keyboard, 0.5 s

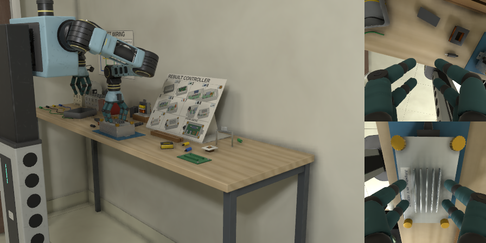R -321 388 1886, 0 100 0, 77 0 64, 57, tips 19 -36 131, 19 37 131, -19 36 131, -19 -36 131. L -529 289 2098, 0 100 0, 82 0 -57, 27, tips 18 22 131, 19 -22 131, -19 -22 131, -19 22 131. Base. Camera 461, 0 21 98, 100 1 0

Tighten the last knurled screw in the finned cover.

R> r30 w1 x1
